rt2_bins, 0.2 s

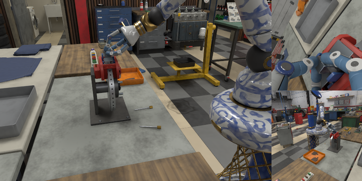R 571 -301 1084, 86 -6 -51, -52 -8 -85, 9, tips 0 -5 145, 15 8 146, -14 7 146. Base. Camera 654 540 1318, -21 -86 -46, -97 24 -1

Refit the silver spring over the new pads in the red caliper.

0 128 128 124 128 128 128 255 128 128 128 128 128 128 128 128 128 128 128 128
